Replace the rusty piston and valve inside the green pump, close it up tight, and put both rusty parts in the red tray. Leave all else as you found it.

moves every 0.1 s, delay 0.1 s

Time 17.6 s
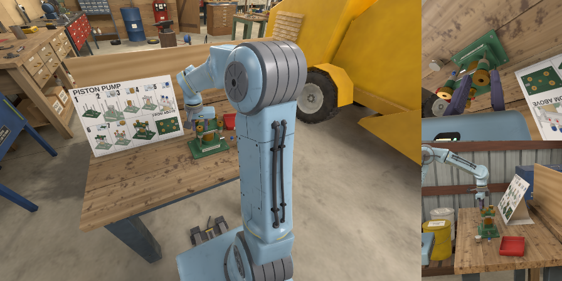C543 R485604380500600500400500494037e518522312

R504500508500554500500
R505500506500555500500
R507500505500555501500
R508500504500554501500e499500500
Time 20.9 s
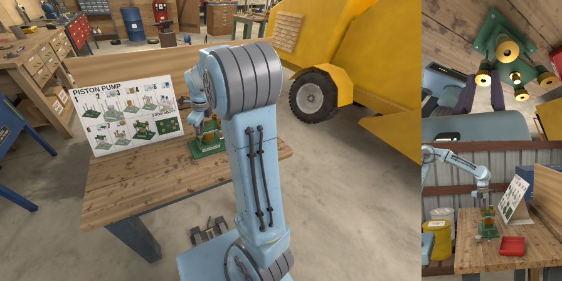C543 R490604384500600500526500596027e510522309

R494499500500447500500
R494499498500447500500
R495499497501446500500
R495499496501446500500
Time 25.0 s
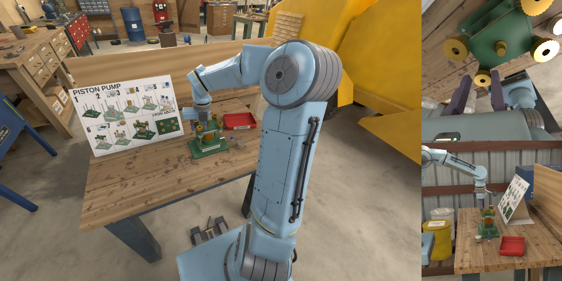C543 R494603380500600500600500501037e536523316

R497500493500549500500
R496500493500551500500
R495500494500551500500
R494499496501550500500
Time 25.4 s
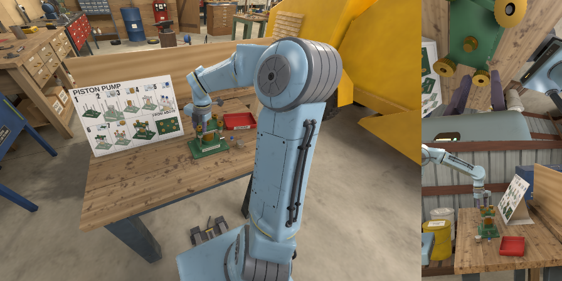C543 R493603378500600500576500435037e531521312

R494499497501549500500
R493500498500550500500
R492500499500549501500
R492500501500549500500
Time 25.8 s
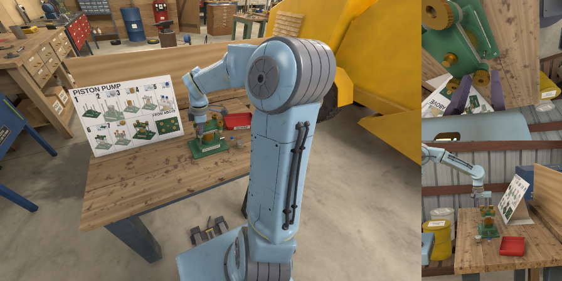C543 R490603376500600500510500400037e527520310

R493500502500550500500
R493500504500550500500
R494500505500551500500
R495500506500551500500
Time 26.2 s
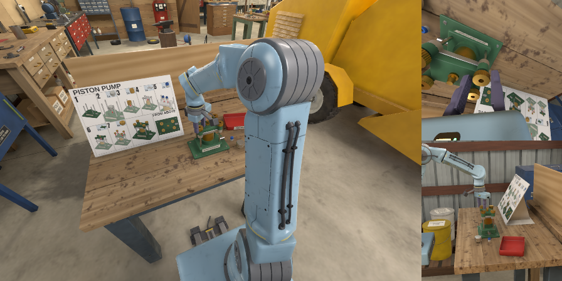C543 R487603377500600500439500421037e523520310

R496500507500552500500
R497500507500552500500
R499500508500552501500
R501500508500554501500
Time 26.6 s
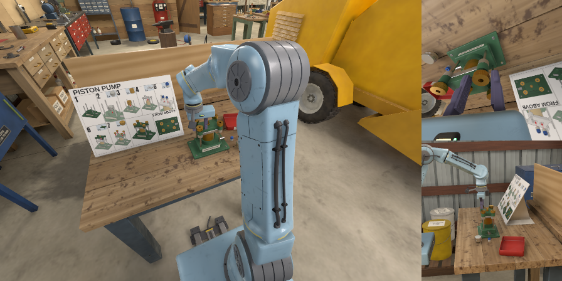C543 R485603380500600500401500488037e519521312

R503500508500555500500
R504500507500555500500e496502503
R505500506500554500500
R507500506500555500500
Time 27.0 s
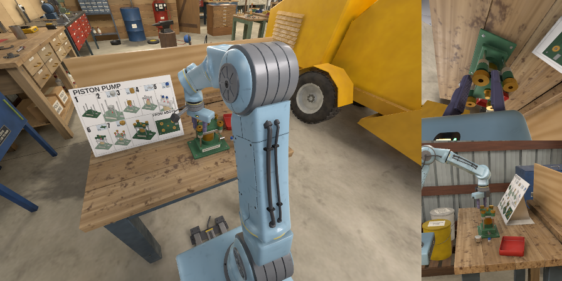C543 R486603383500600500423500564037e517522313

R507500503500554500500
R508500502500554501500
R509500500500555501500
R508500498500554500500
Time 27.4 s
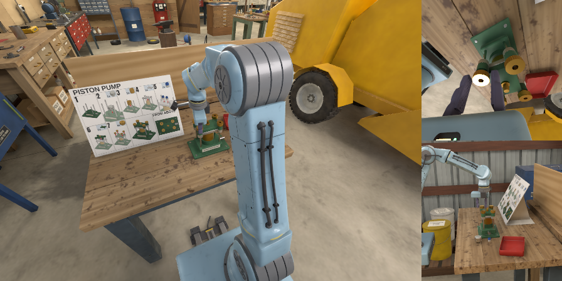C543 R489603385500600500496500600037e514522312

R508500497500553500500
R506500496500553500500
R506500495500552500500
R504500493500552500500
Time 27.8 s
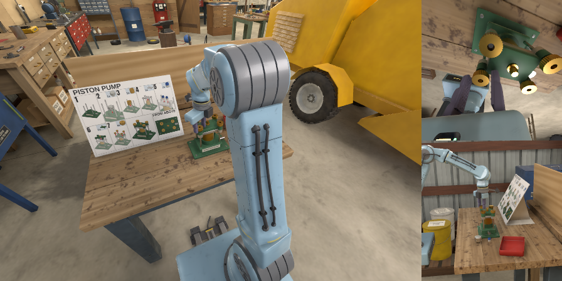C543 R493603384500600500570500572037e512522310

R503500493500549501500
R501500495500536501500
R500500497500520500500
R498500498500512500500
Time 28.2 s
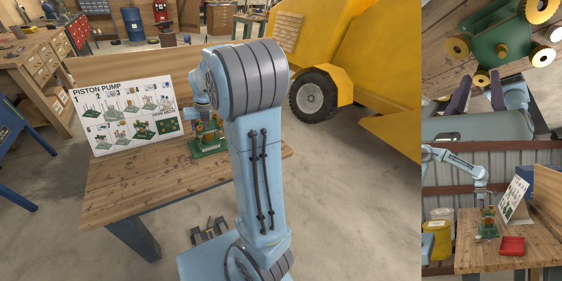C543 R494603381500600500599500511037e511521307

R498501498500511500500e489501497
R498500499500508500481e485502495
R498500499
R501500500500501500500
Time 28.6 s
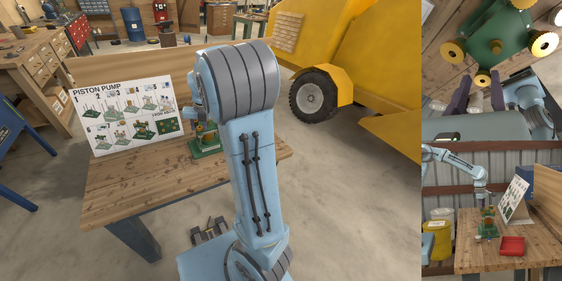C543 R493603380500600500600500495036e507521305

hold
hold
hold
hold
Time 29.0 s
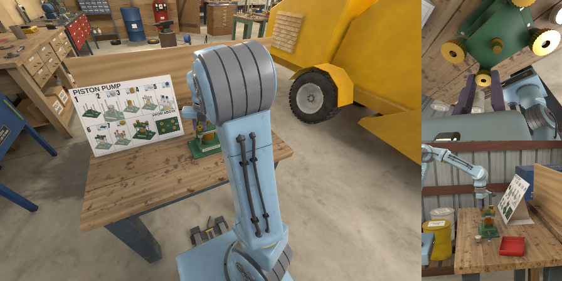C543 R493603380500600500600500494027e507521305

hold
R500499502500481500500
R500499505500462500500
R499499505500454500500
R498499505500450500500
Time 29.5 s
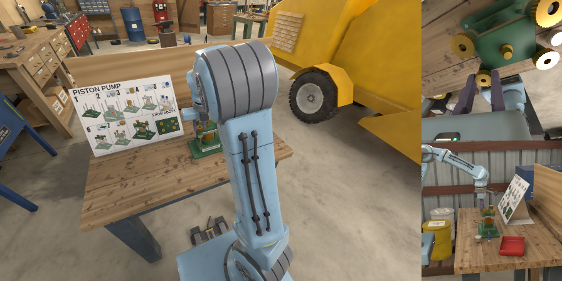C543 R493603381500600500598500521026e508521306

R497499505501447499500
R496499504501447499500
R495499503500446500500
R494498502500445500500
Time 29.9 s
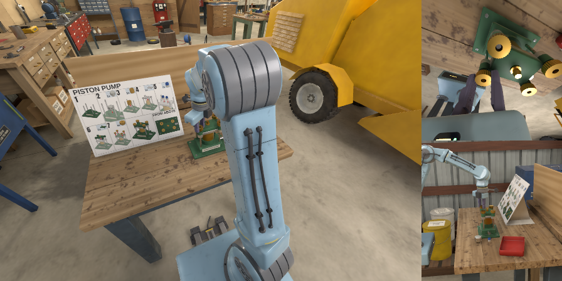C543 R491603383500600500546500589026e510522309

R494498501500446499500
R494498500501446500500
R494498499501446500500
R495498497500447499500
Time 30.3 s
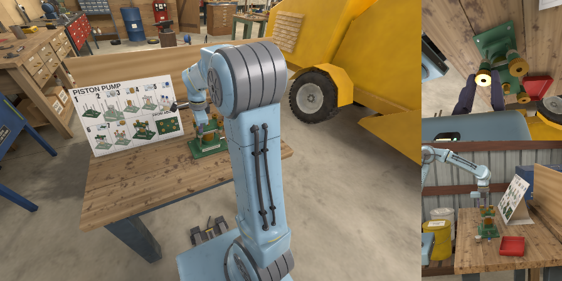C543 R488603383500600500467500594026e512522310

R495498496501446499500
R496498495500446500500
R497498495500447500500
R499498495500447500500
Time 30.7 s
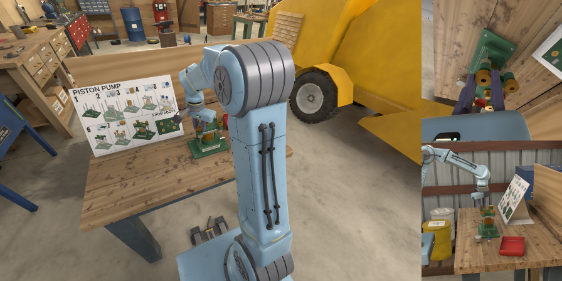C543 R486603382500600500408500540026e514522311

R500497494500448500500
R501497494501448500500
R502497495501449499500
R503497495500449499500
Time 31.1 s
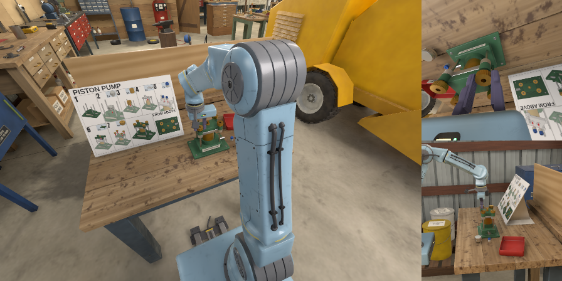C543 R486603379500600500407500463026e518521310

R504497496500449499500
R505497497501448500500
R505497498501449500500
R506497499501450499500
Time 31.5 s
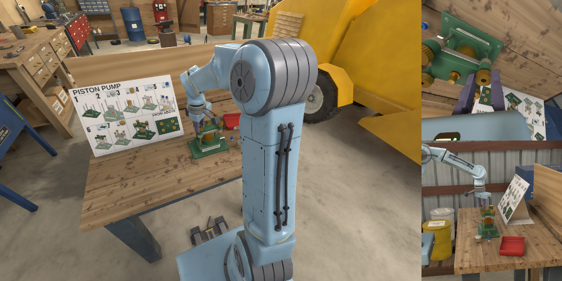C543 R488603377500600500459499409026e521520309

R506497500501451499500
R506497501501451499500
R506497502501450500500e510499502
R505497503500450500500e511500503
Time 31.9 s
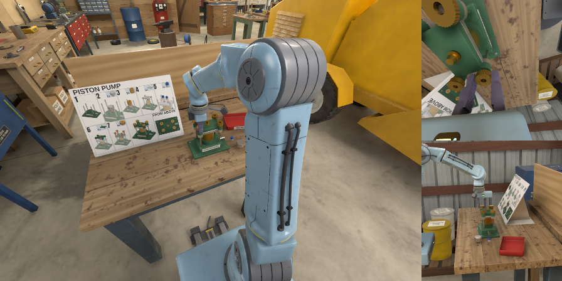C543 R491603377500600500532500405026e524520309

R505497504500451500500
R504496504501450500500
R503496505501449500500
R502496505500454500500
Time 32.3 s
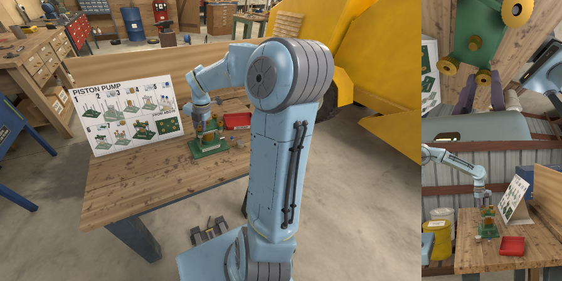C543 R492603378500600500583500445026e528521311

R501497503500470500500
R500501502500481500500
R500501501500486500500
R500500501500487500500
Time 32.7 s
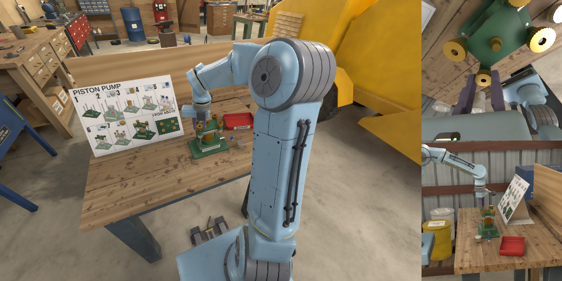C543 R493602380500600500600500495026e530521313

R500500502499487499500e511503508
R500501502499488499500e522507515
R501500502500491500500e521507513
R500499500
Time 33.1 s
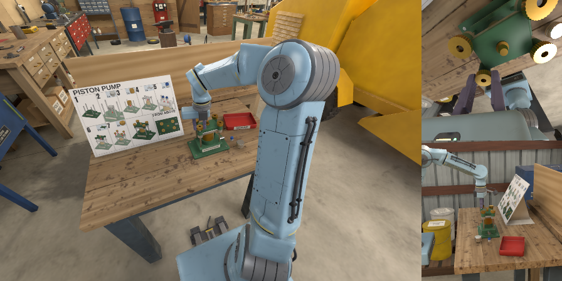C543 R493602381500600500599500514026e534523316

hold
hold
R500499500
R500493500e504500500
R501487500500502500500e506500499
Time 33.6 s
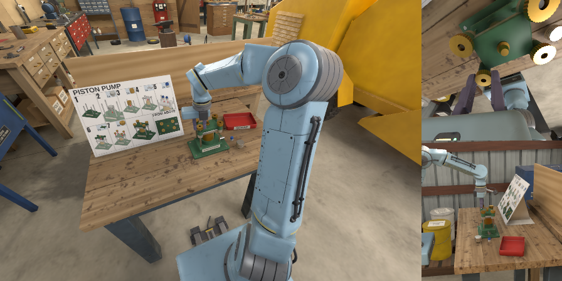C543 R493602381500600500599500515026e537524317

R504488499500510500500e503498495
R506492498500520500500
R511496496500534500500
R515498495500545501500
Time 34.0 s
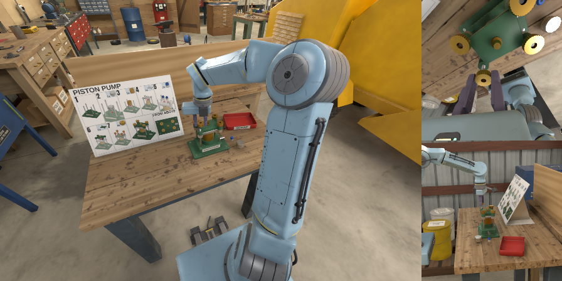C543 R494597381500600500600500500026e538523315

R516498494500549501500
R516498494500551500500
R516498494500551500500
R516498495501551500500
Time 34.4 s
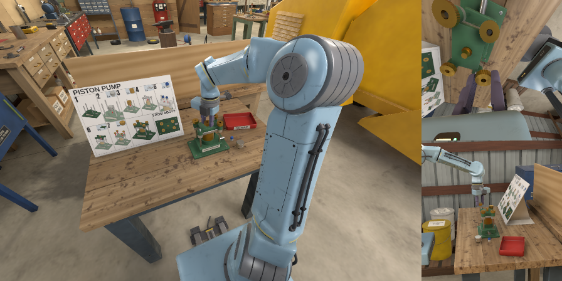C543 R501597378500600500575500433026e535520308

R517499495501552500500
R517499494500553500500
R517498494500552500500
R516498494500552500500
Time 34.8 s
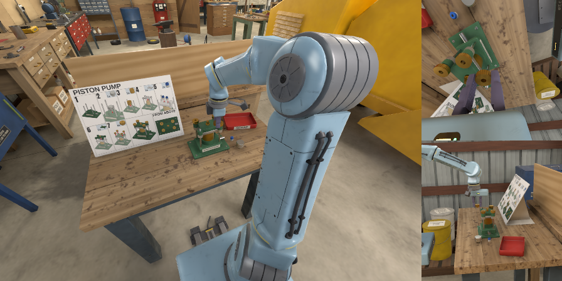C543 R508596376500600500506500400026e533517302

R516498495500552500500
R517499495500552500500
R516500495500551500500
R516502495500550500500
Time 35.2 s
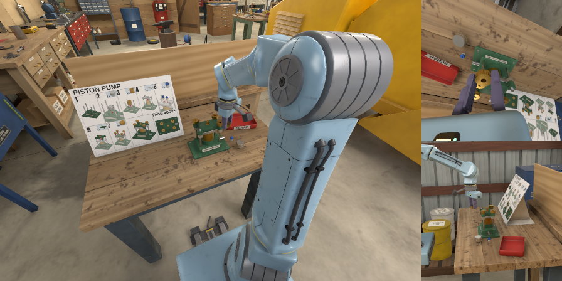C543 R515595373500600500441500419026e532516297

R514513495500544500500
R512526496500536500500
R507539498500523500500
R503548499500511500500
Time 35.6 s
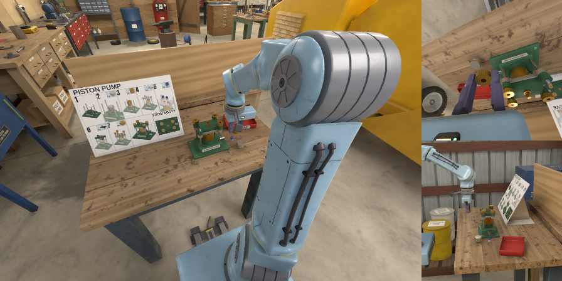C543 R522601371500600500401500483026e532516297

R501552500e509509529
R501550500
R500547500
R499541500
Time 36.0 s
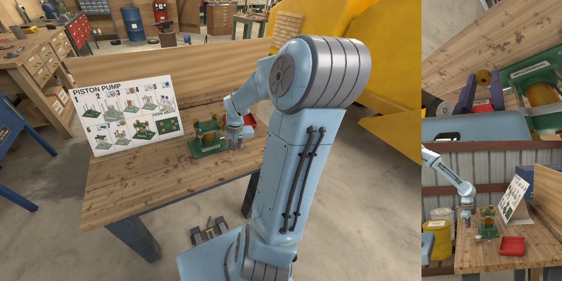C543 R523620371500600500400500493026e535520308

R500528500
R500516500
R500510500
R500508500
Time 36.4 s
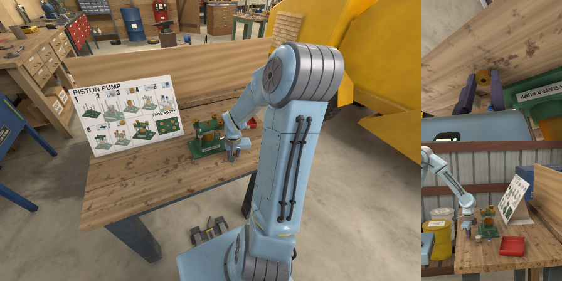C543 R523636370500600500400500493026e536524318

R500505500
hold
hold
R500503500500501501512
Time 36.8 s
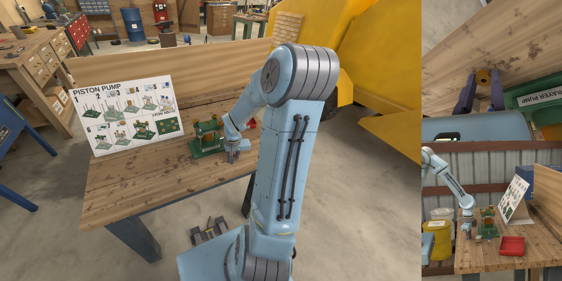C543 R523638371501600500400501493026e536524319

hold
R500502500500500500500
hold
R499496500
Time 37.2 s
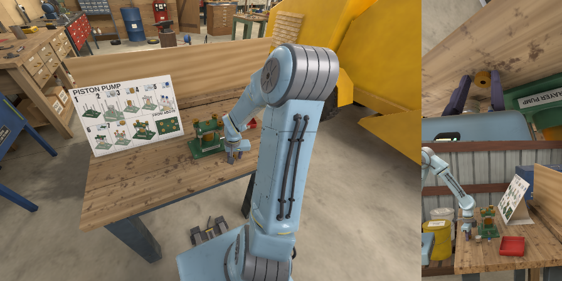C543 R523639371500600500400500493039e536524320

R498488500
R498475500
R499460499
R500450500
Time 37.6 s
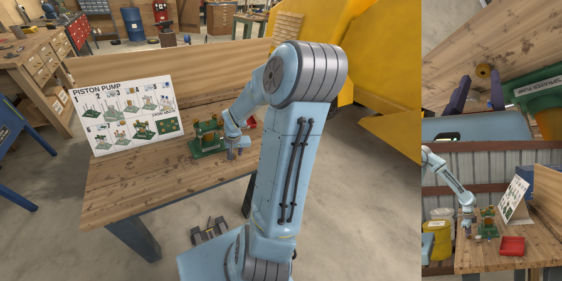C543 R522631370500600500400500493039e536522315

R500446500
R499448502499506500500
R498454504499515500500
R496466508500527500500
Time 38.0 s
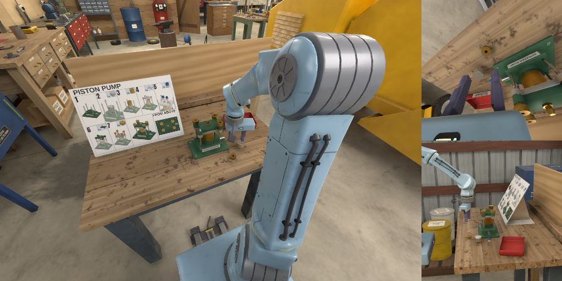C543 R522610371500600500400500497039e533517301

R495480512500540500500
R494490515500547501500
R494494516500549501500
R494495515500550500500
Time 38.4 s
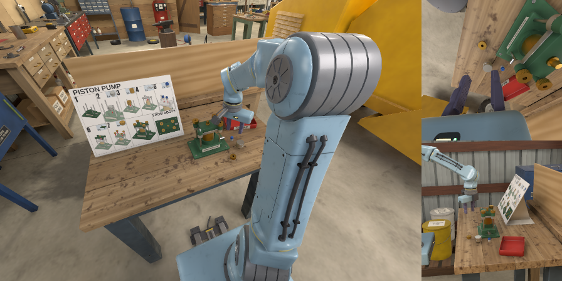C543 R520599376500600500418500557039e532517300

R494495515500550500500
R494495515500550500500
R494495515500550501500
R493495516501550501500e497504512
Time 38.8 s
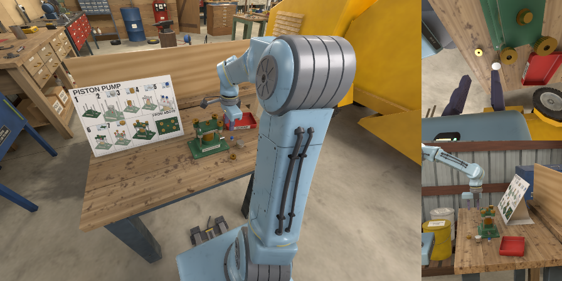C543 R517597383500600500480500598039e530519306

R493495515500550500500e497504512
R495495515500551500500
R494495515500551500500
R493494515500552501500
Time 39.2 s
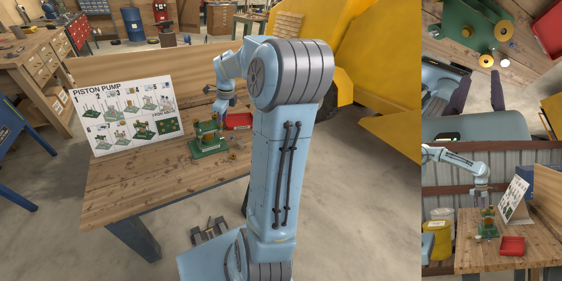C543 R515595389500600500545500589039e528521311

R493494516501553501500
R494494516501553500500
R494495514500548500500
R496497511500536500500
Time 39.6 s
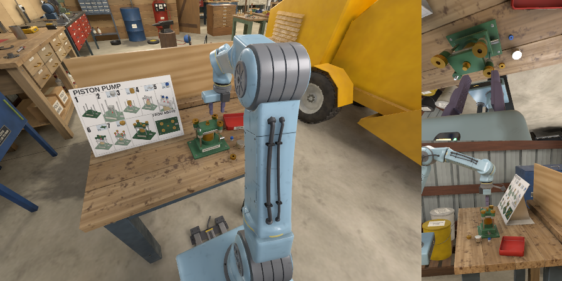C543 R512592397500600500598500522039e523523316

R497499507500526500500
R497499506500523500500
R498504505500517500500e487504503
R499510503500510500500e481504502
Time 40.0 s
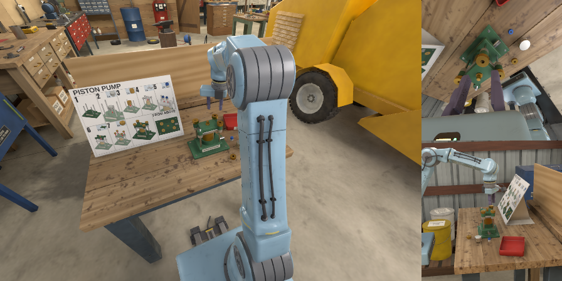C543 R510592400500600500598500481039e520525320

R499511502500505500500e485503501
R500507501e494501500
R501503500e499500500
Re499500499
